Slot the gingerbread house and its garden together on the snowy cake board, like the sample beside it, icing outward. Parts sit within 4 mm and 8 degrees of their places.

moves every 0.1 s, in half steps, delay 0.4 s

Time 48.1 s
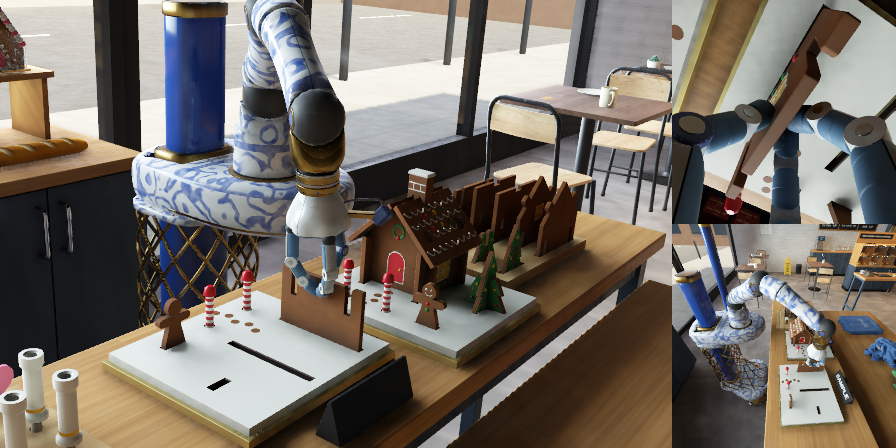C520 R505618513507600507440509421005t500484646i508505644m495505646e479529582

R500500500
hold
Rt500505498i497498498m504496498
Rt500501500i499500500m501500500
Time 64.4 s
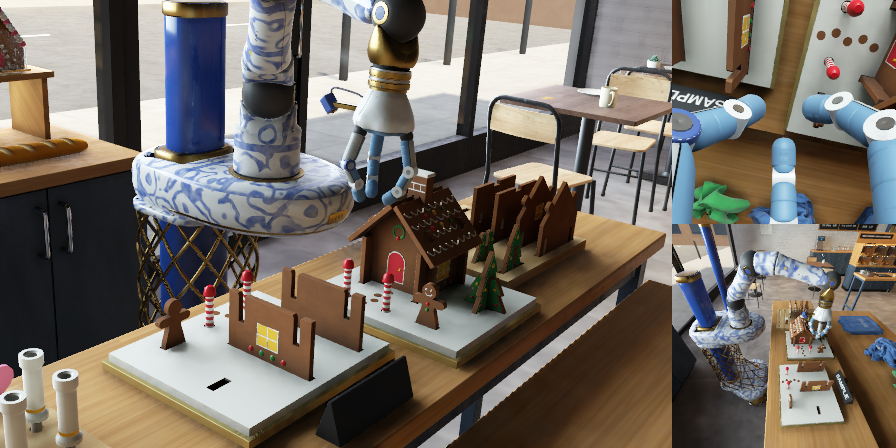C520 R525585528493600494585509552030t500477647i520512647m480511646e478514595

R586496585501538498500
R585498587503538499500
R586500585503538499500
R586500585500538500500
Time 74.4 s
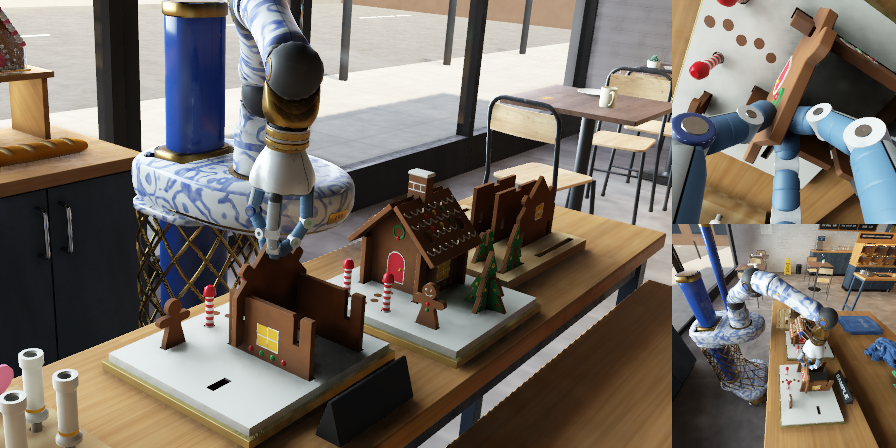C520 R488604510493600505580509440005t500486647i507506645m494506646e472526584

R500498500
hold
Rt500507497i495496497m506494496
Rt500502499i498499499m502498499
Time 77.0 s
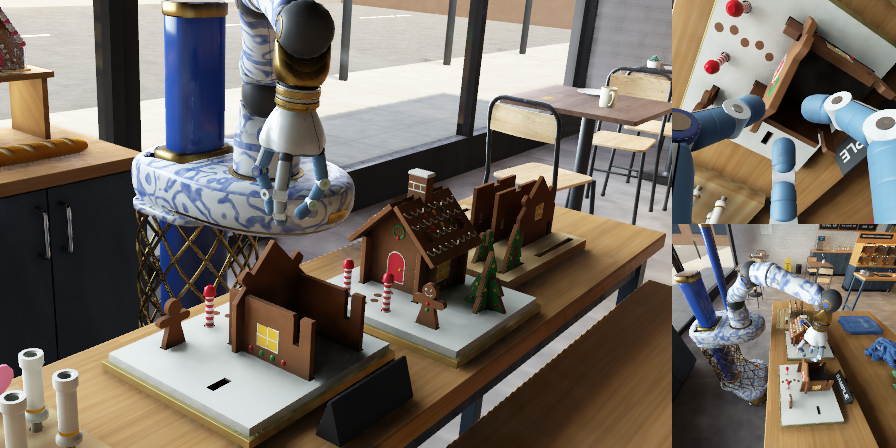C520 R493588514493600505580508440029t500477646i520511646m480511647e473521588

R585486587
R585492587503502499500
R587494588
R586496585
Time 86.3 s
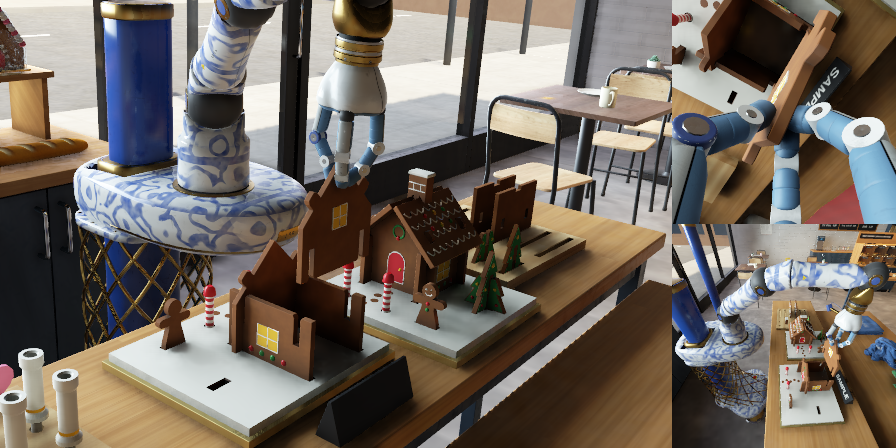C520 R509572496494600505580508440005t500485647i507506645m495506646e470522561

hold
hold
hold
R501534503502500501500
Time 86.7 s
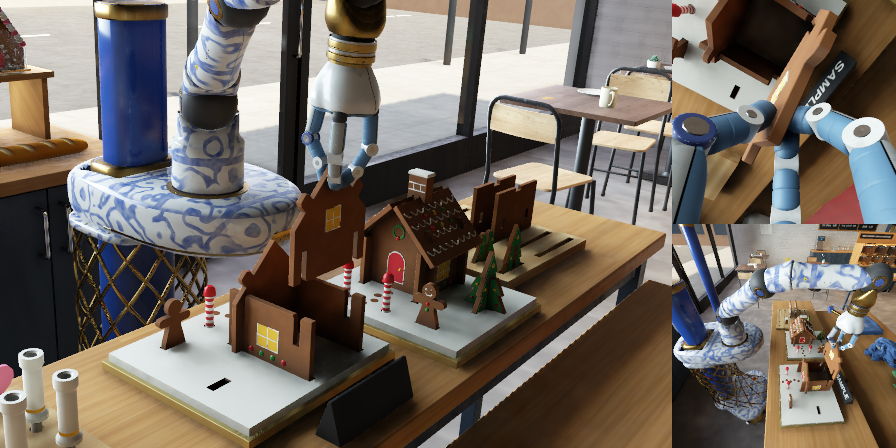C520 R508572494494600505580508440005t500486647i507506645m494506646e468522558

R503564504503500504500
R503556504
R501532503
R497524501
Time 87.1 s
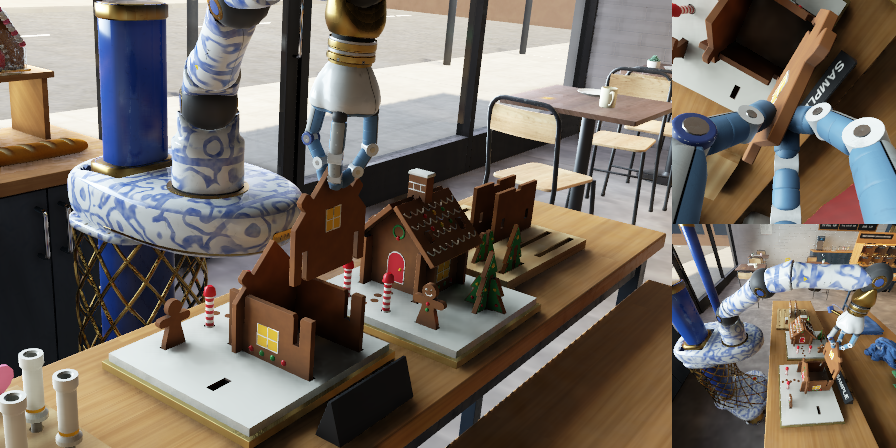C520 R508572494494600505580508440005t500485647i507506645m495506646e468522558

R498528499
R501532498
R502534501
R500530500
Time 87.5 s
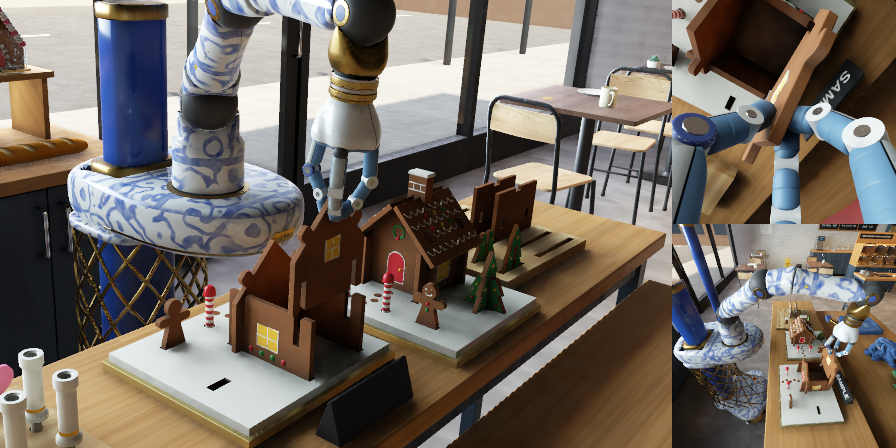C520 R509583495492599506580510440005t500485647i507506645m495506646e467522558

R500522500
R500520500
R499518502
R500522500
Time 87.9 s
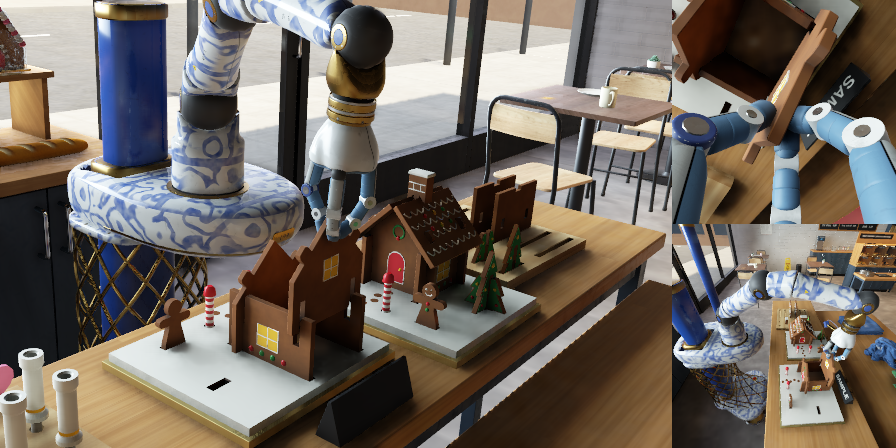C520 R509590495492599507580510440005t500485647i507506645m495506646e466523557

R500526500
R500530500
R500530500
R500524500
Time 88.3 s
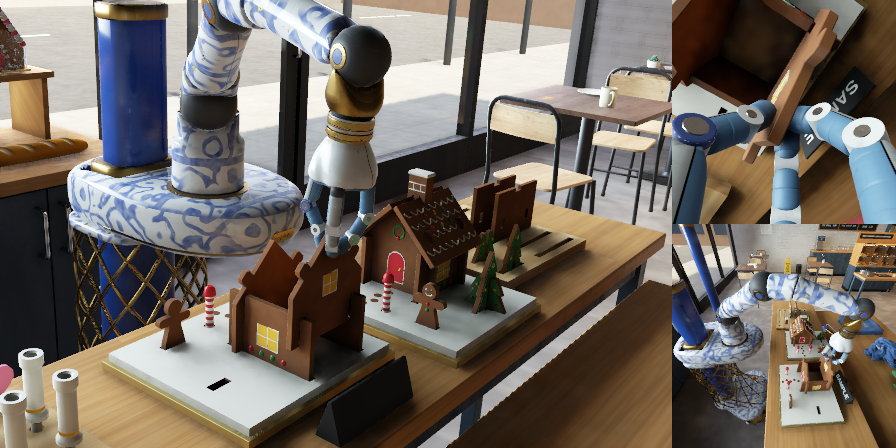C520 R509595495492599506580510440005t500485647i507506645m495506646e466523557

R500514500
R499510502
R500508500
hold
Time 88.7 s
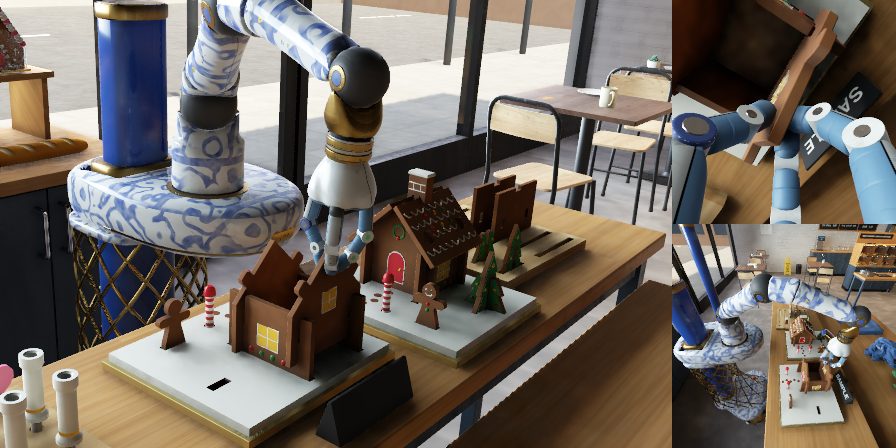C520 R509602495492599507580510440005t500485647i507506645m495506646e466525555

hold
hold
Rt500509496i494495496m507493495
Rt500503498i500498499m500498498
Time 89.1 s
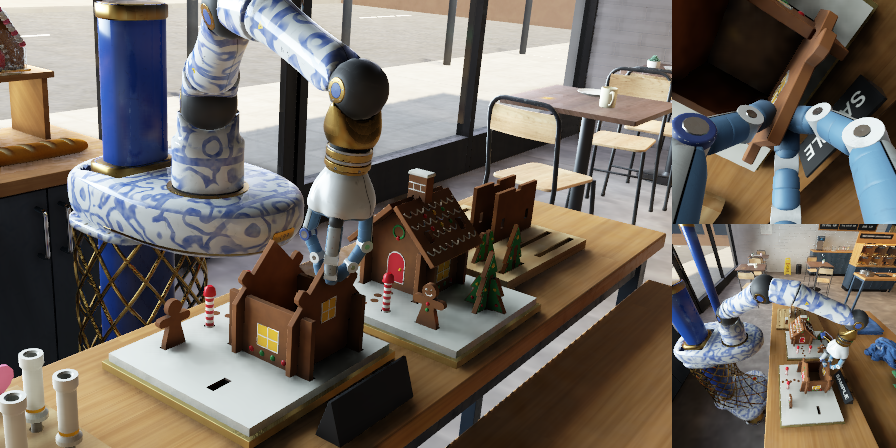C520 R509605495492599506580510440005t500485647i507506645m495506646e466525555

Rt500497499i507503501m491502500
Rt500495499i510504501m489504500
Rt500495500i511504502m488504501
Ri506503501
Rt500499500i502501500m497501500
hold
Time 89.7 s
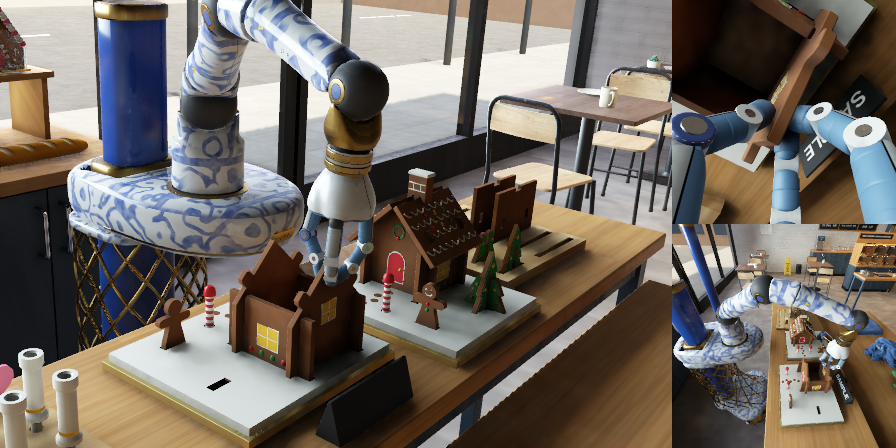C520 R509605495492600506580510440008t500484647i508506645m493506646e466526555

Rm501500500
hold
hold
R499486502t500497500i503502500m498502500
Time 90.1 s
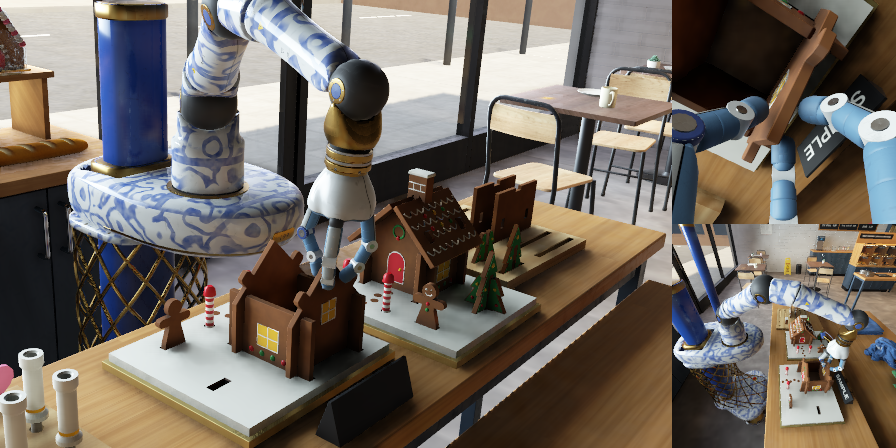C520 R509605495492600506580510440024t500480646i517510646m482510646e466525555

R499468502
R501444503
R506424510
R519420529
R535426552
R549440574e506464538
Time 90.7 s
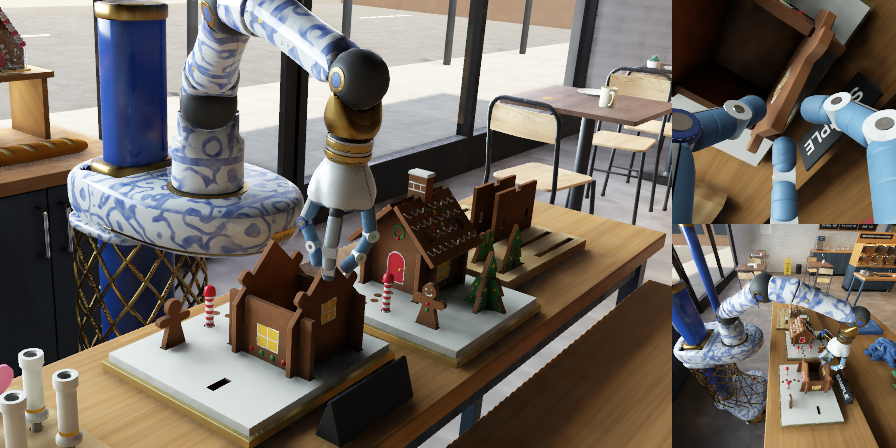C520 R509600495492599506580510440029t500477646i519511646m481511646e466524556

R560454588e509464542
R567468598e514464544
R567480601
R569488601500502500500
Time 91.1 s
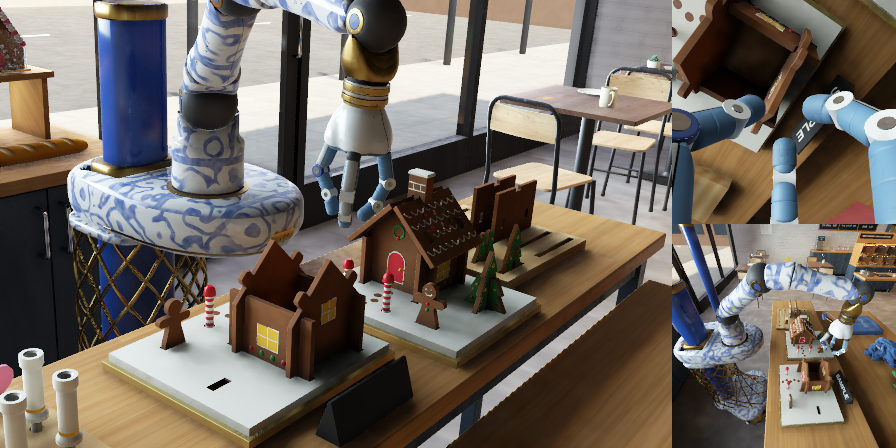C520 R514584503492600506580510440030t500477646i520512646m480512646e468518562

R568492603
R570496604501502498500
R567500601
R569504601503502499500
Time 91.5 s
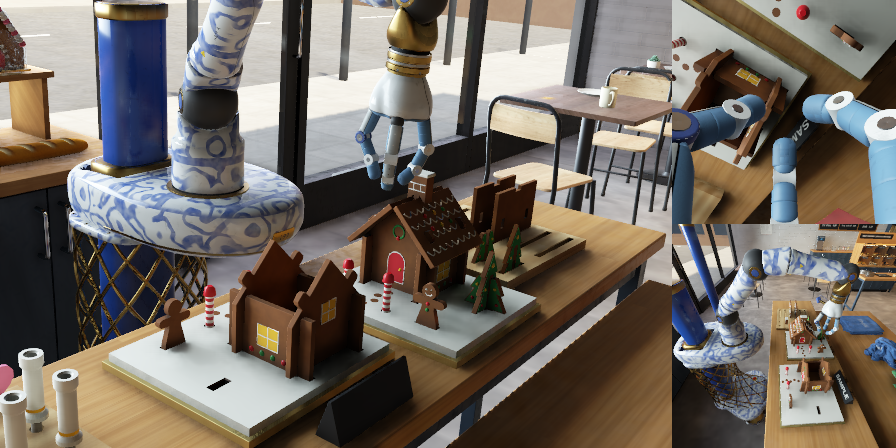C520 R529577525492600506580510440030t500477646i520512646m480512646e470510571

R569508601501504498500
R569512601
R567516601501502498500e538512518
R567524601501502498500
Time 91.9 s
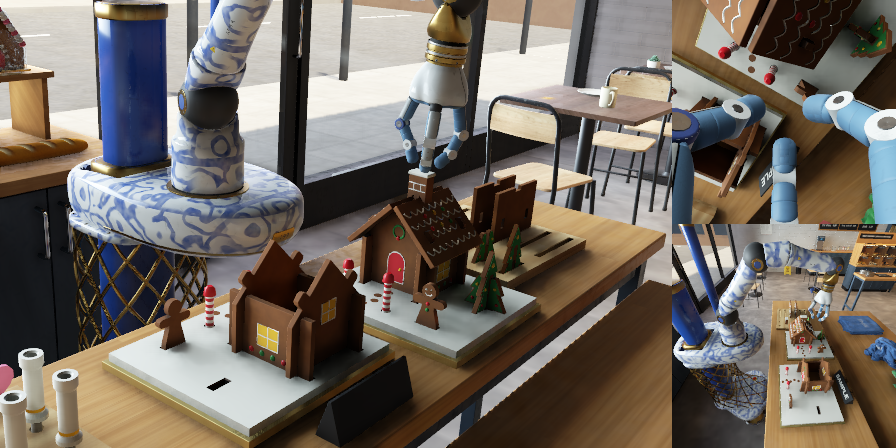C520 R545577547492600506579509439030t500477646i520512646m480512646e476506580

R568532599501502498500
R564542594501502498500
R560552588501502498500
R556566582
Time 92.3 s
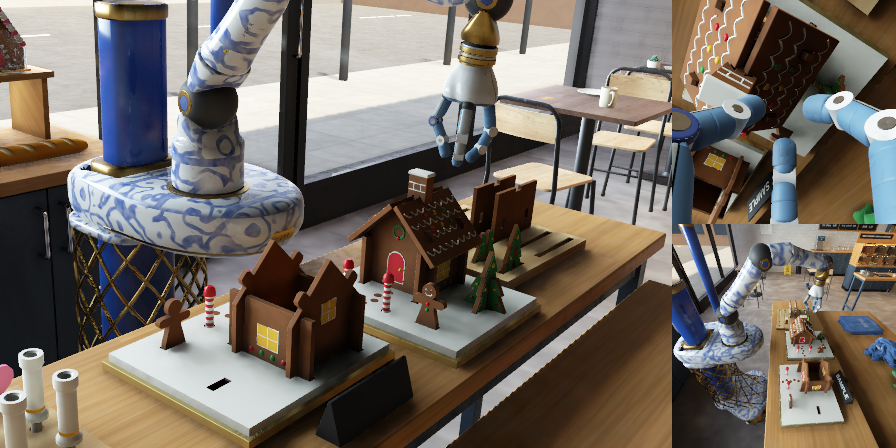C520 R560580570493600506577509437030t500477646i520512646m480512646e485508586

R550580572
R536590555
R525590536
R515580520e527534495
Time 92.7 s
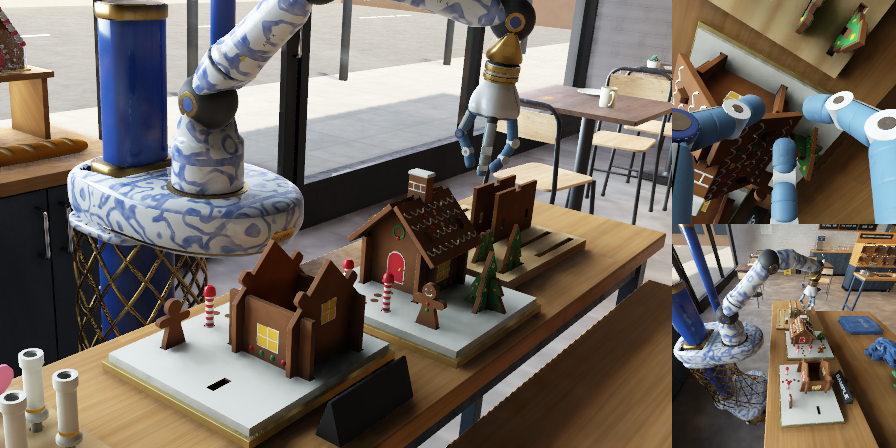C520 R574590591493600506576509436030t500477646i520512646m480512646e497513591

R505566509
R501548503
R500528500
R500512500
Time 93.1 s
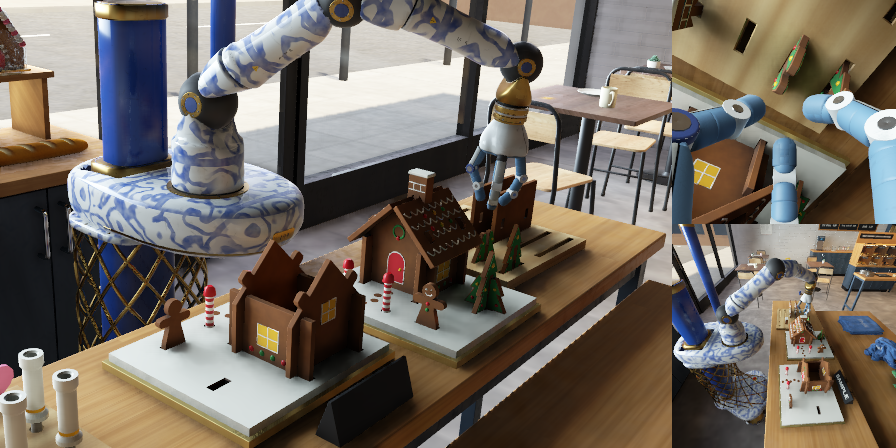C520 R582610602493600506576509436030t500477646i520512646m481512646e507522594

hold
hold
hold
hold
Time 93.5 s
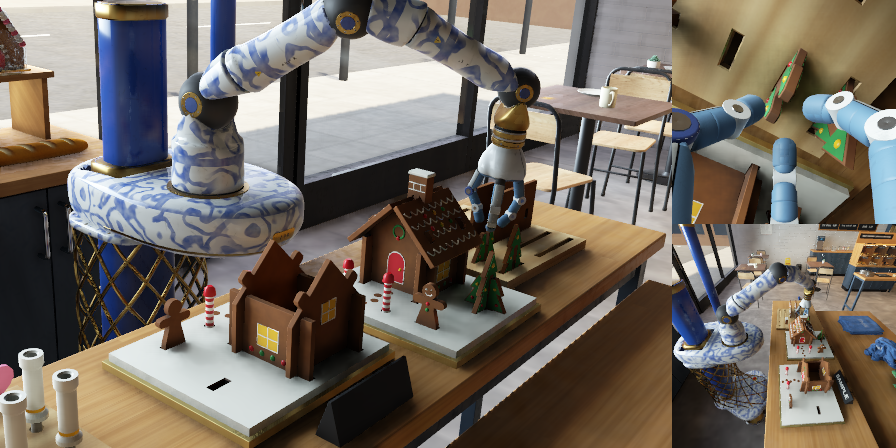C520 R582619603494600506576509436030t500477646i520512646m481512646e510527593

R500512500
R500524500
R500534500
R499540502t500502500i498499500m502498500
R500538500i498498499m502498499
R498532499t500505498i493496497m506496497
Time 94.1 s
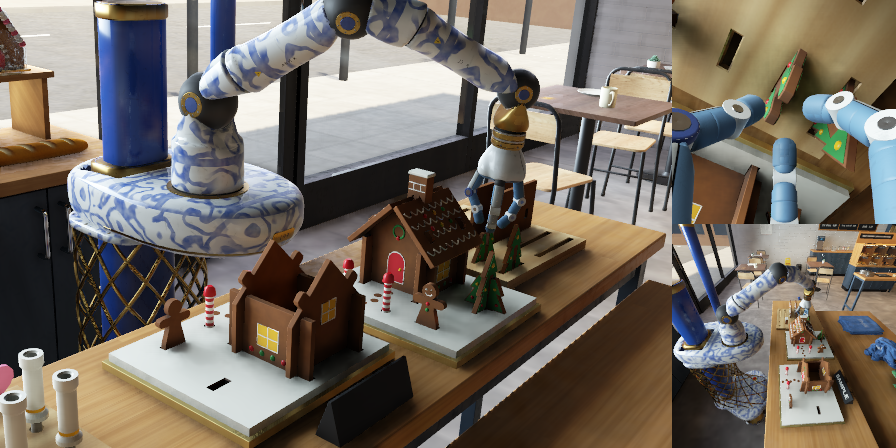C520 R582620603494600506576509436030t500477646i520512646m481512646e511527593

R498524499t500504500i497498500m503498500
R500516500i498499501m502499501
R500508500t500502501i499500502
Rt500504501i497499501m503499501
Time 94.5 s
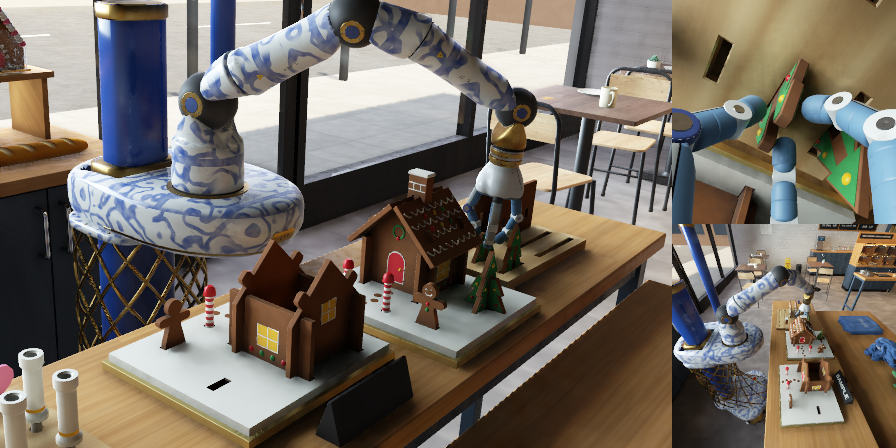C520 R582629603494600506576509436027t500478646i519511646m482511646e513531593

Ri496498500m504498500
Rt500505500i496497500
Rt500501500i496497500m504497500
Ri496497500m504497500
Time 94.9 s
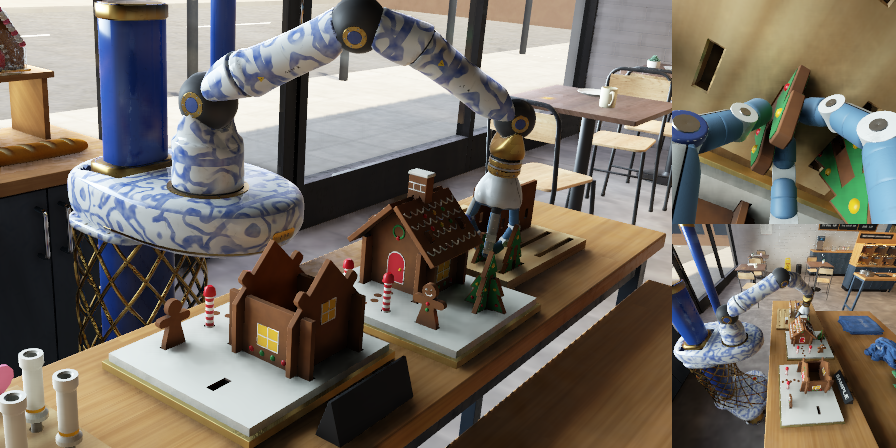C520 R582633603494600506576509436020t500482646i516509646m484509646e514532592

Ri500500499m505497500
Rm505496499
Rm503497499
Rt500506497i494496498m504497497
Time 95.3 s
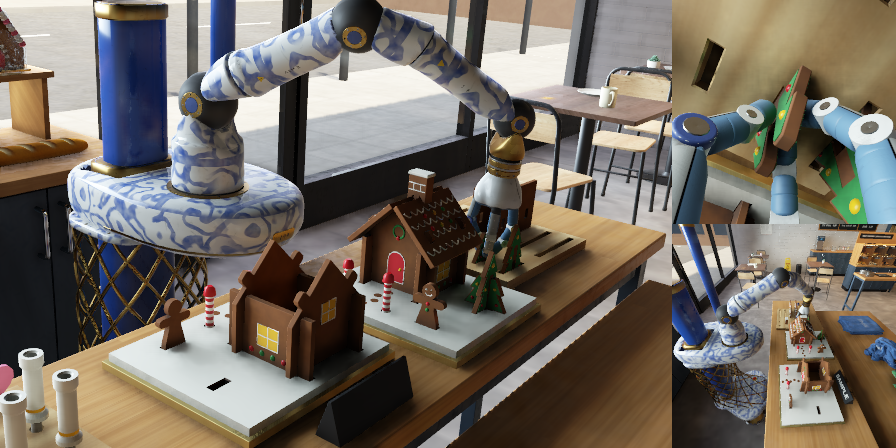C520 R582633603494600506576509436013t500485647i513508647m487508647e514532592

R500498500t500509496i490493496m507495495
R500486500t500512495i488492494m510493493
R500468500t500511495i491493495m509492494
R499440497500502500500i492493495m509493494
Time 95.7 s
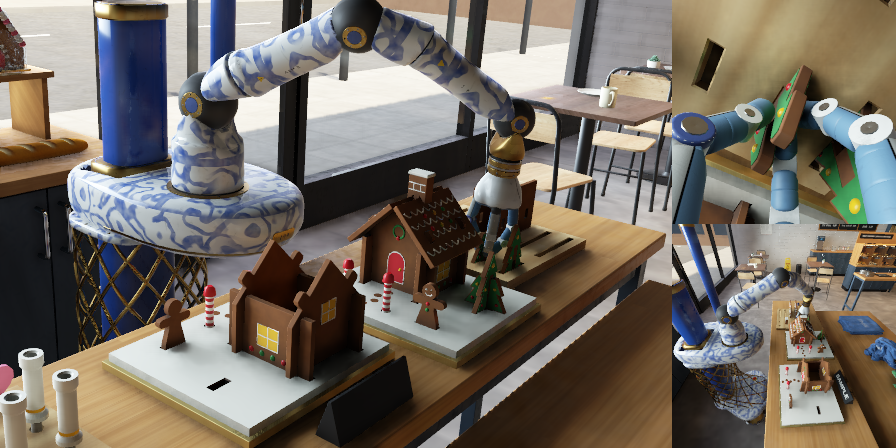C520 R582633603494600506576509436011t500484648i512508646m491506647e514532592

R497416496499504502500
R494396493499510502500e471460502
R492382489500516500500
R484380482500524500500
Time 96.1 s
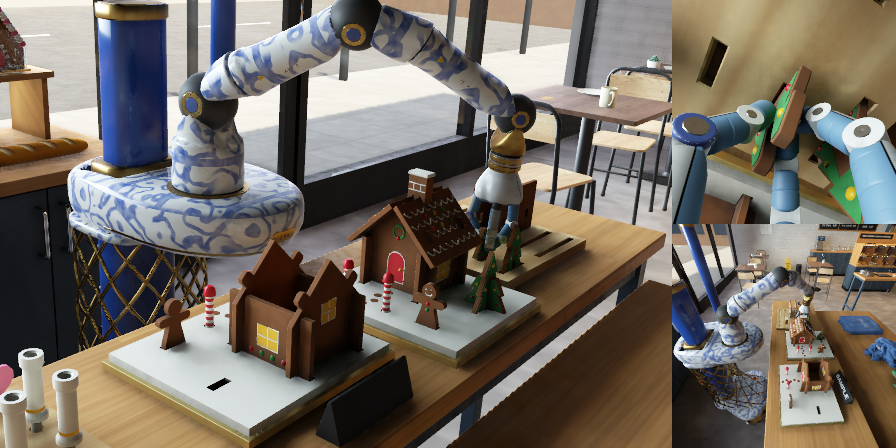C520 R582629603494600506576508436005t500486647i507506645m493506646e513531593

R477382474501532503500
R469390463501538503500
R461398451500546500500
R449410438500554500500
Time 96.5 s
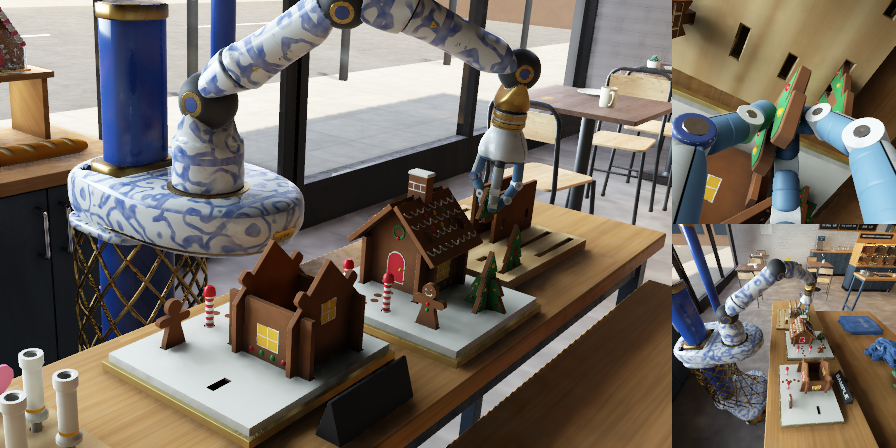C520 R581607601495600506571508430005t500486647i507506645m494506645e506521594

R439428429499558502500
R430452418499560502500
R426472414499560502500
R423488410499560502500
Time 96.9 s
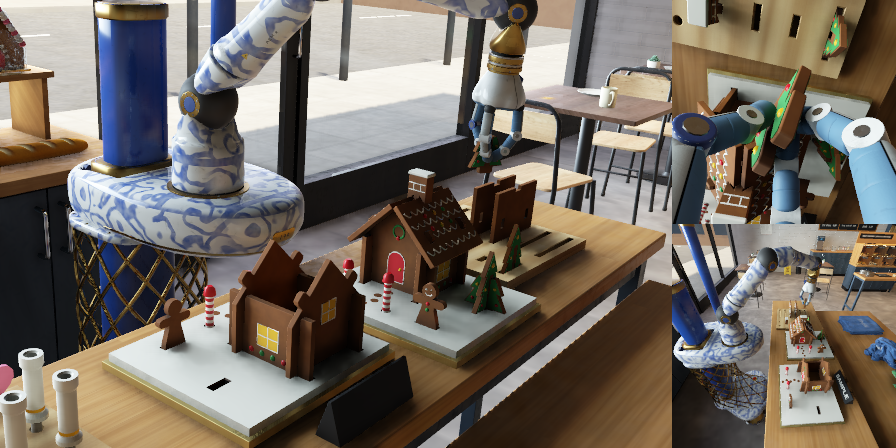C520 R575583593497600508548508413005t500486647i507506645m494506645e496511595

R423500410499560502500
R424506409500562500500
R425508411500560500500e460490490
R421510410499560502500
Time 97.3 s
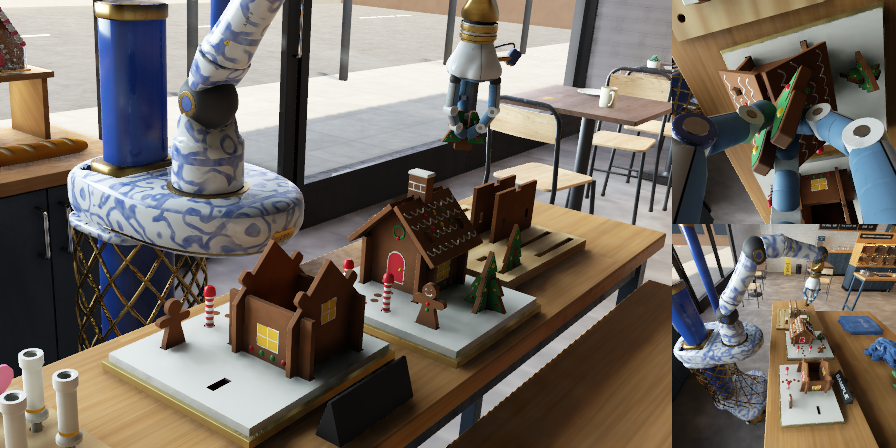C520 R560571576500600508505508400005t500486647i507506645m494506645e482502595

R422512412499560502500
R424512413499560502500
R427514412499560502500
R425518411497560501500
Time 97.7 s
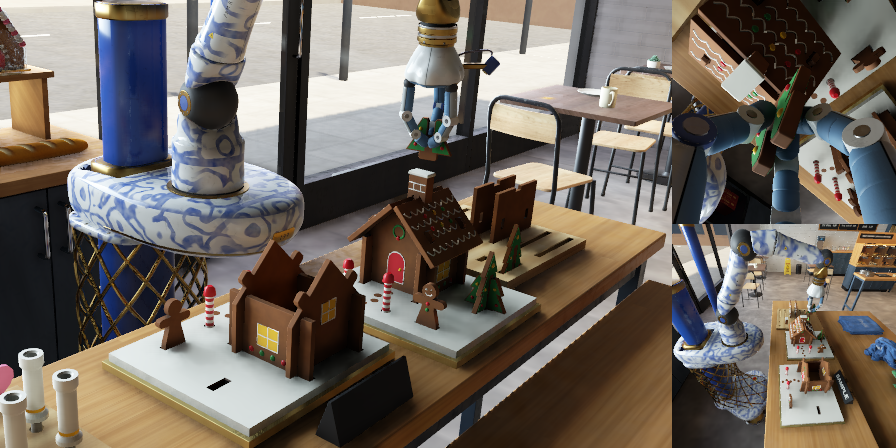C520 R543572556504600508459509409005t500486647i507506645m494506645e472498594

R425520411498560499500
R426522414498560499500
R426526414499560502500
R426530414499560502500
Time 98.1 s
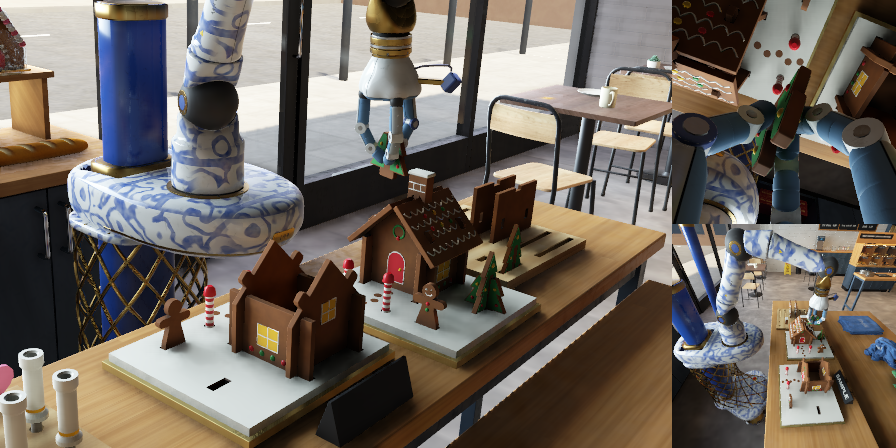C520 R526575536506600506422508438005t500486647i507506645m494506645e467498591

R427534415497560501500
R427538415497558501500e492524452
R427544415498558499500e490530447
R428554417498554499500e493538444
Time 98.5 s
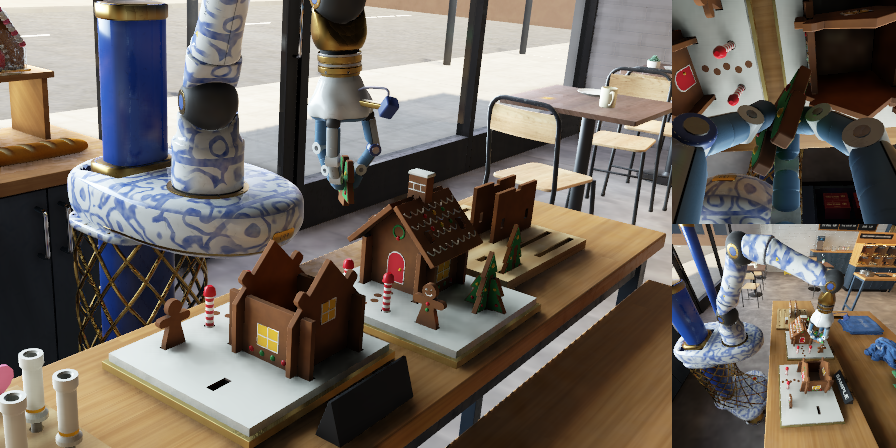C520 R509580516508600502402508479005t500486647i507506645m494506645e465500585

R433562422497546501500e496544443
R439574427497538501500
R447584435498530499500
R456592448497522501500
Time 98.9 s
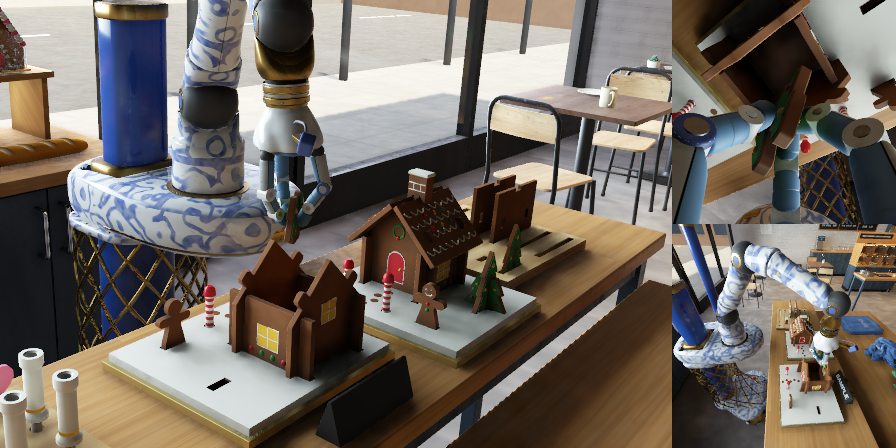C520 R492589497508600498403508525005t500486647i507506645m494506645e463506574

R471592462497516501500
R484582477
R493566488498504499500
R497546496
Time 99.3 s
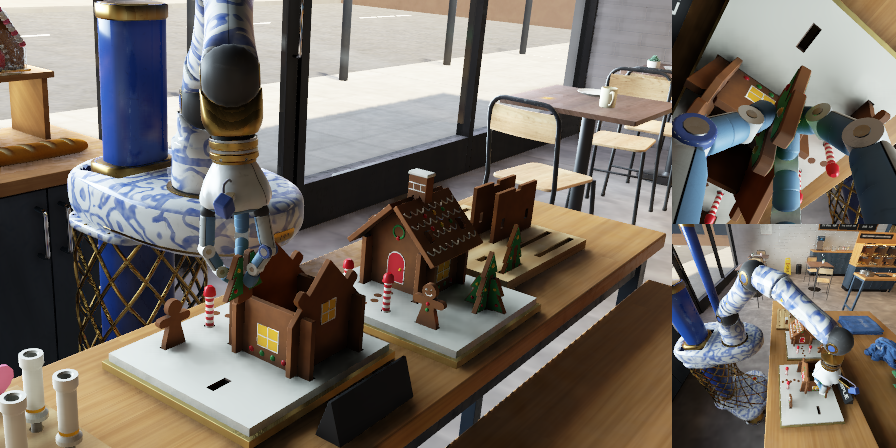C520 R478605481507600496416508553005t500486647i507506645m494506645e462517561

R500528500
R502512501
hold
hold
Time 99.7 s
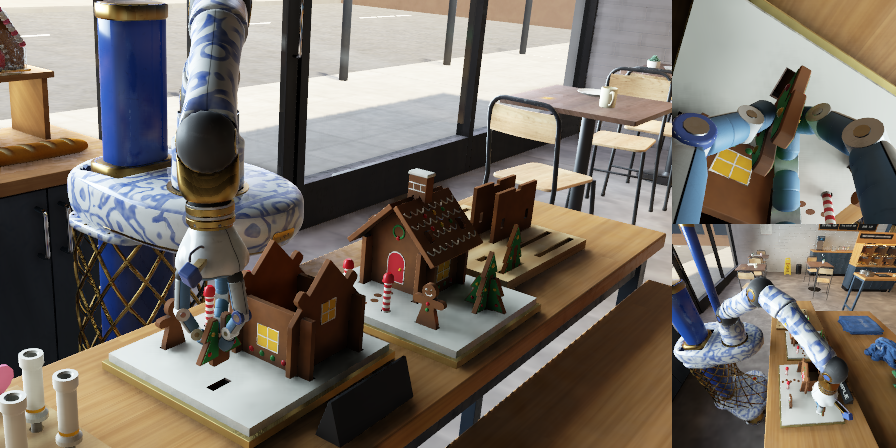C520 R473623475506600495420508560005t500486647i507506645m494506645e462527553

hold
R500500500497500501500
R500504500495498502500
R502508501495498502500
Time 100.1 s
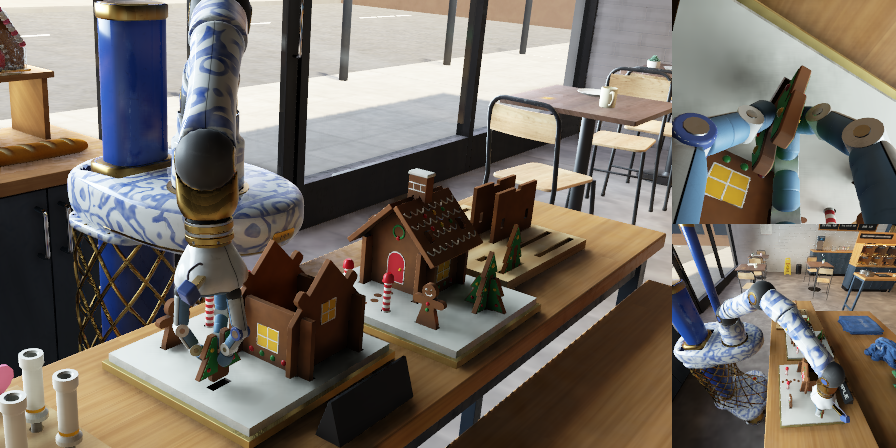C520 R473627475506600494421509560005t500486647i507506645m494506645e462529552

R501510498
R500510500
R500510500
R500510500
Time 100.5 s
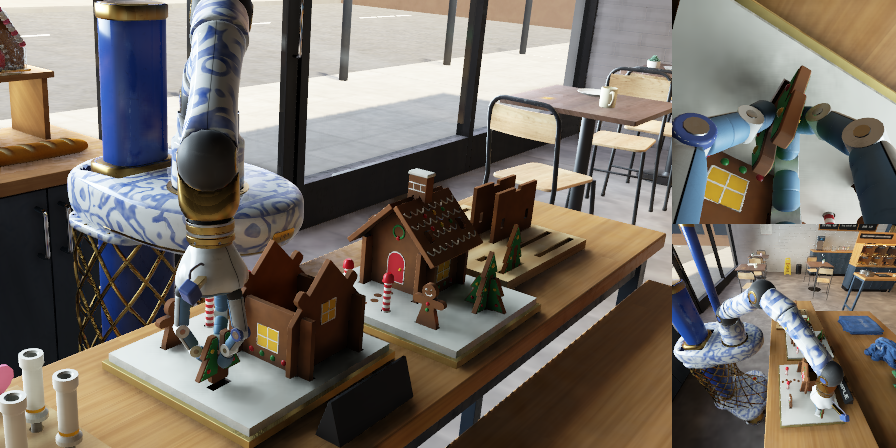C520 R473627475506599492420509559005t500486647i507506645m494506645e462528552

R500512500
R499510502
R499506502
R500502500
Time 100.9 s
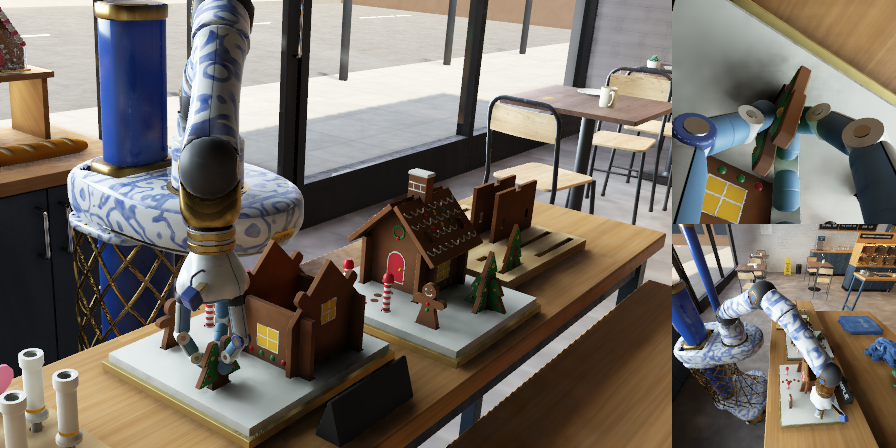C520 R473630475505599491420510559005t500486647i507506645m494506645e463529552

hold
hold
R500500500t500507496i494495496m506495496
Rt500503499i498498499m502498499
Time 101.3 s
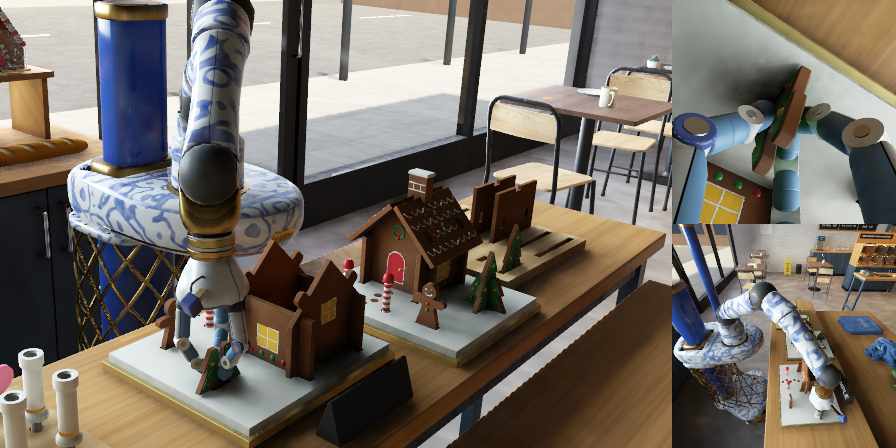C520 R473632475505599491420510559005t500486647i507506645m494506645e463529551

Rt500499500i501500500m499500500
Rt500499500i501501500m499501500
Rt500498500i502501500m498501500
Rt500498500i502501500m498501500
Rt500495499i507503500m493503500
Ri507503500m492503500
Rt500499500i507502501m493502501
Rm495501501
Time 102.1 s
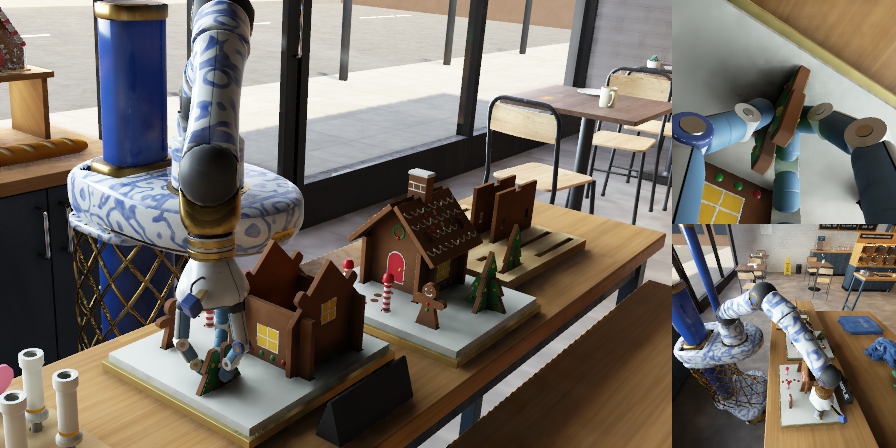C520 R473632475505599491420510559009t500483647i508507645m493507646e463530551

Rt500501500
hold
hold
R500484500t500497500i503502500m497502500
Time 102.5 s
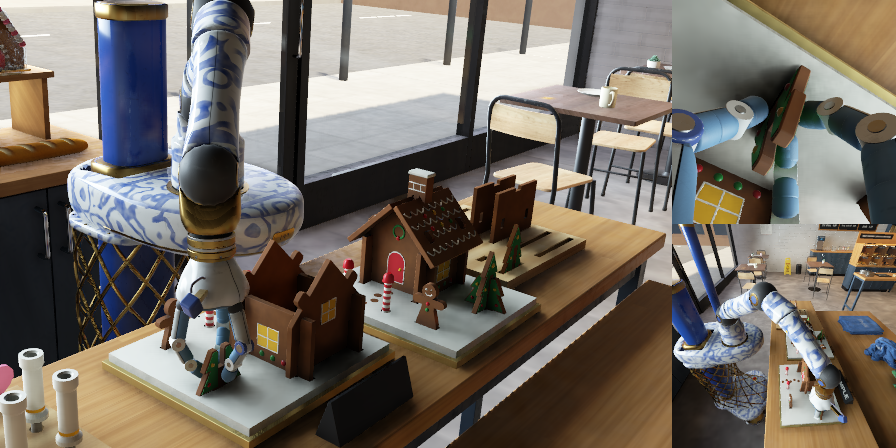C520 R473632475505599491420510559021t500479647i515510645m486510646e463530551

R500466500
R501440503
R504416506
R516402518500494500500e493454534
R533400533502486501500e497448543
